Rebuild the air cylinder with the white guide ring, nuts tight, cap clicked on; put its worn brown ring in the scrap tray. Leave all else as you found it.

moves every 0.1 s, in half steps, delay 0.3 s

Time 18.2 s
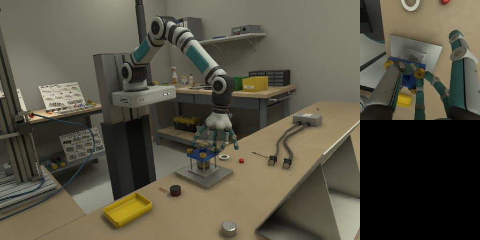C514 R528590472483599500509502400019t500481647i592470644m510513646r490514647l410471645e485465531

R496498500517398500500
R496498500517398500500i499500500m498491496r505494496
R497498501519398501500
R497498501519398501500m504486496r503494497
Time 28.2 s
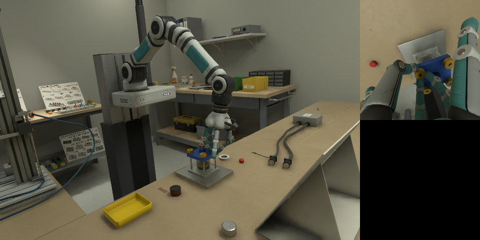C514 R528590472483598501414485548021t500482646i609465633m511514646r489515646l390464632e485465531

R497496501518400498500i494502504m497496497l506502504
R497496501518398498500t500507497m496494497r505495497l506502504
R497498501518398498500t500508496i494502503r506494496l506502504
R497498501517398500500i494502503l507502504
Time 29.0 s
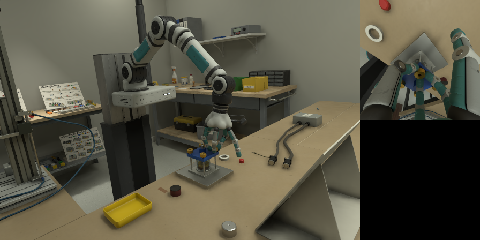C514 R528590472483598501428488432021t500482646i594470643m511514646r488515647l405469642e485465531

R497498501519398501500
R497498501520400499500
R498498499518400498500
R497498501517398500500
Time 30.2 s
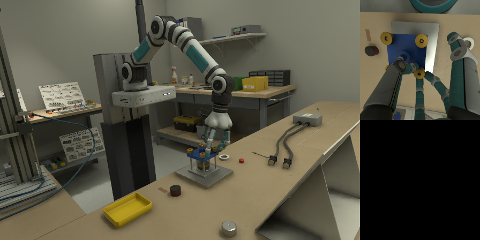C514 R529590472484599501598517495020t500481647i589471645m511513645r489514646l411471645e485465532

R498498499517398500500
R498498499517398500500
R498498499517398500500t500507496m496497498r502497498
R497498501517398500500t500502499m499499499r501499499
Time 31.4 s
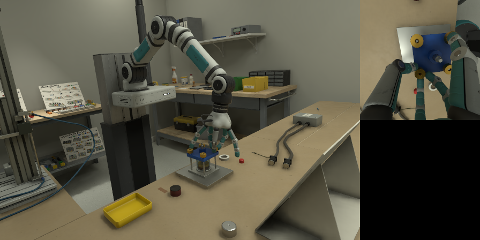C514 R528590472483599501537506593024t500480647i589471645m513516646r489517646l411471645e485465532

R497498501483602500500i515495491m500501501r499500501l485495491
R497498501482602502500i514495491m500502501r499501501l485495490
R500498500482602502500i511496492l488496492
R498498499483602500500i508497493l492498494
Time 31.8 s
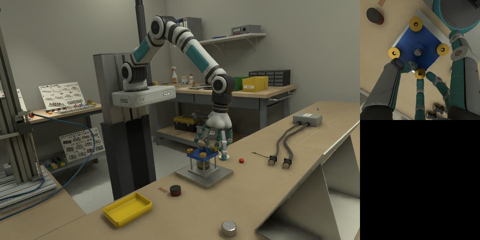C514 R528590472483599501586515548028t500477647i593470643m514517646r488518646l407470643e485465532

R497498501483602500500i506498495r499500500l494498495
R497498501483600500500
R497498501482600502500
R498498499482602502500
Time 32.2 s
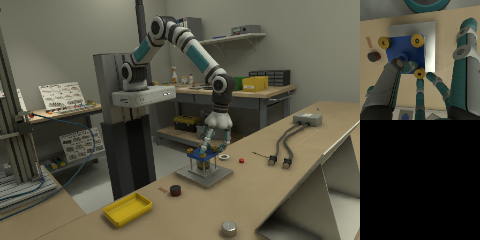C514 R528590472483598501592516463030t500477647i609464633m514519647r487519647l390464632e485465531

R498500499481602499500i501500499
R497498501481602499500
R497498501483602500500
R497498501483602500500
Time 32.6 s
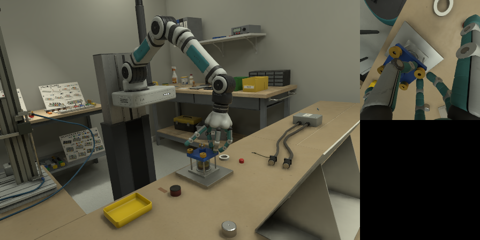C514 R529590472483598501540508409030t500477647i612463630m514519647r486518647l388463630e485465531

R497498501482602502500
R497498501482600502500
R497498501483600500500
R498498499483602500500
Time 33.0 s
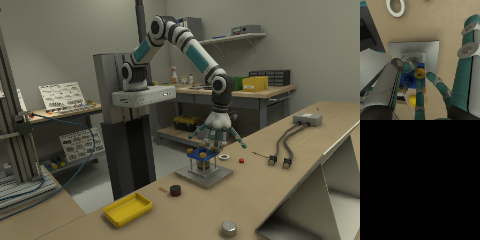C514 R528590472483599501464495407030t500477647i613463629m514519647r486518647l388463630e485465532

R498498499483602500500
R497500501482602502500
R497498501482602502500t500503500m498497500r502498500
R499498502481600499500t500505500m497496500r503497500
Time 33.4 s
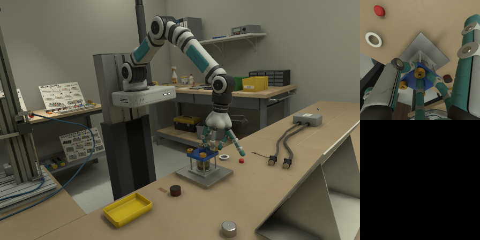C514 R528590472483598501415486450030t500477647i613463629m514519647r487518646l388463630e485465531

R497498501483590500500t500505500m497495500r503496500
R497498501491554501500t500505500m497495500r503496500
R498498499497518501500t500501500m499499499r503496500
Rt500503499m497498498r501498499
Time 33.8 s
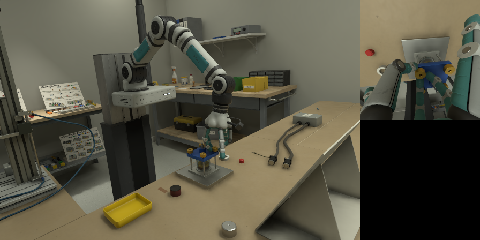C514 R528590472483599501407484533024t500480647i613463629m512516647r488517647l388463630e485465531

R497498501500500500500t500506497i497501503m495495497r503496497l502501502
Rt500509495i494502505m494493496r504494496l506502505
R498498499501490498500t500507496i494502505m495495497r503495497
R497498501507452498500i494502505l506502505
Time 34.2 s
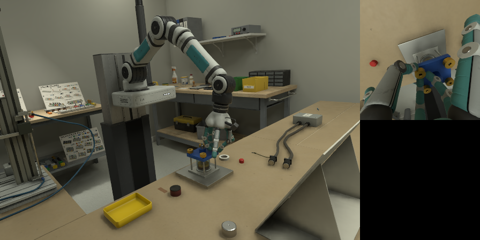C514 R528590472482598501414484548022t500481647i613463629m512515647r489515648l388463630e485465531

R497498501515416499500i494502505l506502505
R497498501517400500500i494502505m496494497r505496497l506502505
R498498499518396498500t500508496i494502504m496493496r506495496l506502504
R497498501518396498500i494502504m496492496r507495496l506502504
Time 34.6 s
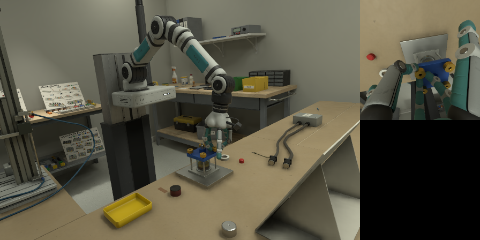C514 R528590472483599501405483525021t500482647i606466635m511515647r488514647l394465635e485465532

R497498501518398498500l506502504
R498498499517396500500i495502503l506502504
R498498499519396501500
R497498501519398501500i497501502l502501501
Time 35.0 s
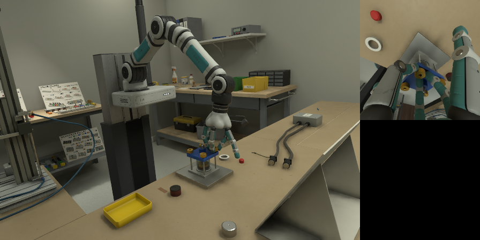C514 R528590472483599501415486449020t500482647i598468641m511515647r488515647l402468640e485465532

R497498501518398498500t500509495i497501502
R497498501518396498500
R497498501520396499500i499500500m497494497r507495496l501500500
R497498501519396501500
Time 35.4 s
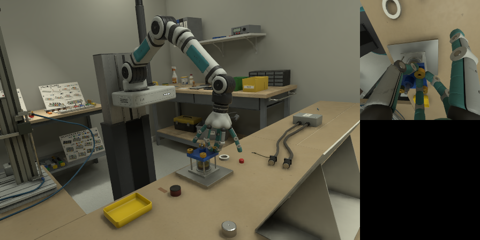C514 R528590472482598501475496403020t500482647i595469643m510514646r488514647l406470644e485465532

R497498501519396501500l502501501
R499498502520398499500i498501501r507496496l503501501
R497500501520398499500
R497500501517396500500
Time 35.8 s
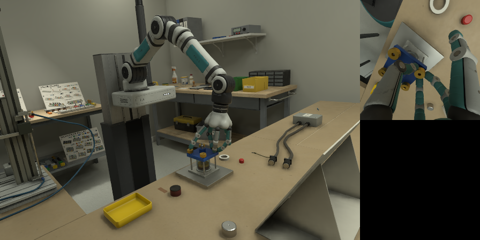C514 R528590472483598500551509415020t500481647i593470644m510514646r489514646l408470644e485465532

R497498501517396500500
R497498501519396501500
R497498501519398501500i499500500m497494498r506498498l501500500
R497498501517398500500
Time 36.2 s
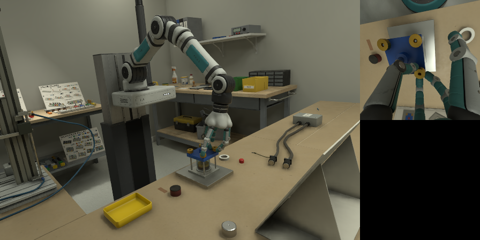C514 R529590472483599500596517477020t500481647i591471645m511514646r489513645l410471645e485465532

R497498501518396498500
R497500501518396498500i499500500m495493496r505495497
R497500501517396500500
R497500501517396500500
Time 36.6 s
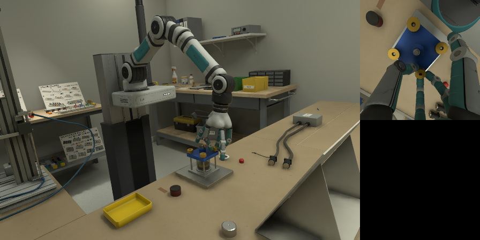C514 R529589472483599501584514553020t500482646i590471645m512515647r490515646l411471645e485465532

R497500501517398500500m494492495
R497498501518398498500
R497498501520396499500
R496498500514420497500
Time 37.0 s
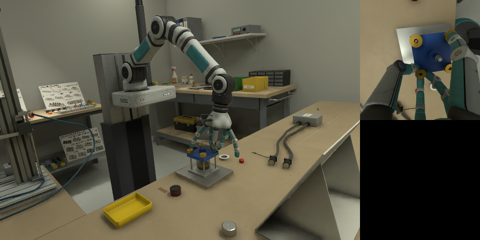C514 R529590472483598501522503598020t500482646i589471645m512514647r491515646l412471645e485465532

R496494500505462491500
R496490500499490487500
R494488500499500487500
R496484499500502489500
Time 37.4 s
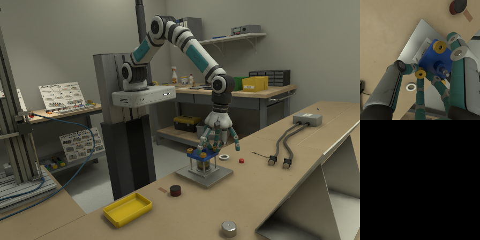C514 R528590472484599501459492591020t500482646i589471645m512514647r490515646l412471645e485465532

R498484499t500505498m495495496r503497498
R498484499499500497500t500506498m494494496r503496498l499500500
Rt500506498i501500500m494495497r503497498
Rt500506497m495495497l499500500
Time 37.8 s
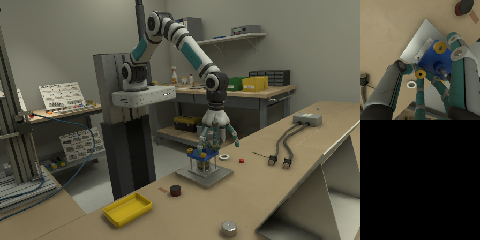C514 R528587472493600500457496590020t500482646i589471645m512514647r490515646l412471645e482461532

Rl499500500
R497498501i501500500
hold
hold
